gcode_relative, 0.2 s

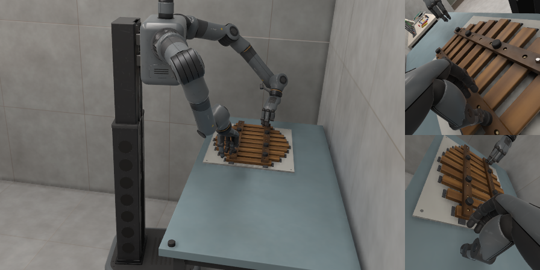R 309 -179 88, 1 1 -100, 54 84 1, 31, tips 17 23 124, 26 70 125, 6 70 125, -13 40 67. L 539 250 66, 1 2 -100, 41 91 2, 31, tips 17 -23 123, 26 -70 124, 6 -70 124, -13 -40 67. Base. Camera 188 -1777 814, 1 93 -38, 100 0 4

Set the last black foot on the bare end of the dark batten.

T1 G91 G1 X-17.4 Y-46.7 Z-2.9 A-0.2 B0.1 C9.4 S30.8
T2 G91 G1 X0.0 Y0.0 Z0.0 A0.0 B0.0 C0.0 S32.9
T2 M100 (thumb) 0.3 -1.0 0.0
